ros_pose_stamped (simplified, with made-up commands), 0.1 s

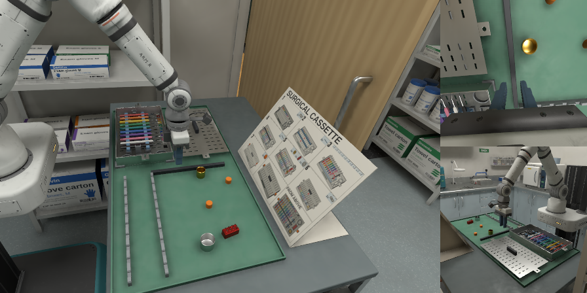R 555 -39 66, 0 0 -100, 0 -100 0, 26. Base. Camera 435 -720 640, 29 75 -60, 95 -29 10
pose: {position: {x: 0.5550, y: -0.0385, z: 0.0655}, orientation: {x: 1.000, y: 0.002, z: 0.000, w: 0.001}}
gripper: {position: 0.0255}
base: {forward: 0.0000, left: 0.0000, turn_left: 0.000}

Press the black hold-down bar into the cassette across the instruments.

pose: {position: {x: 0.5843, y: -0.0377, z: 0.0427}, orientation: {x: 1.000, y: 0.002, z: -0.001, w: 0.000}}
base: {forward: -0.0001, left: 0.0000, turn_left: 0.000}
